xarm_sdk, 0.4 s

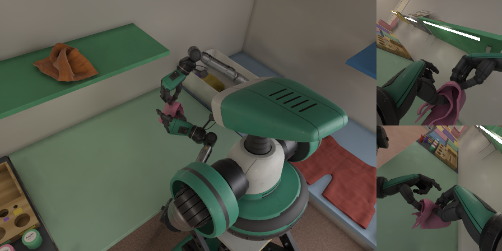R 527 -75 209, 0 1 -100, 13 99 1, 1, tips 16 40 123, 22 58 126, 4 56 125, -13 50 122, -27 52 109. L 508 -39 184, 99 -16 -6, -17 -93 -33, 48, tips 15 -4 124, 15 -90 125, 6 -44 74, -10 -40 66, -22 -39 59. Base. Camera -160 515 1015, 48 -50 -72, -65 -76 9
right.set_servo_cartesian([526.7, -75.4, 208.9, 179.7, -0.3, 172.5])
right.set_gripper_position(12)
right.move_thumb(16.0, 40.5, 123.4)
right.move_index(21.5, 57.6, 126.0)
right.move_middle(3.6, 56.0, 125.2)
right.move_ring(-12.6, 50.1, 121.8)
right.move_little(-27.5, 51.8, 109.4)
left.set_servo_cartesian([508.1, -38.9, 183.8, -99.9, -70.6, -89.8])
left.set_gripper_position(427)
left.move_thumb(15.0, -3.6, 124.4)
left.move_index(14.9, -90.1, 125.3)
left.move_middle(6.2, -43.6, 74.0)
left.move_ring(-9.8, -40.0, 65.8)
left.move_little(-21.7, -38.6, 59.4)
base.move(0.0, 0.0, 0.0)

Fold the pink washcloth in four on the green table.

right.set_servo_cartesian([526.6, -75.4, 209.0, 179.7, -0.3, 172.5])
right.set_gripper_position(0)
right.move_thumb(17.3, 58.5, 116.3)
right.move_index(20.4, 45.1, 121.6)
right.move_middle(4.1, 49.9, 122.3)
right.move_ring(-12.6, 49.8, 121.7)
right.move_little(-27.3, 52.5, 109.3)
left.set_servo_cartesian([507.8, -43.0, 183.4, -100.0, -70.6, -89.8])
left.set_gripper_position(428)
left.move_thumb(14.9, -3.5, 124.4)
left.move_index(15.0, -90.3, 125.2)
left.move_middle(6.2, -44.0, 74.2)
left.move_ring(-9.7, -40.1, 66.2)
left.move_little(-21.5, -38.6, 59.4)
base.move(-0.1, 0.0, 0.0)
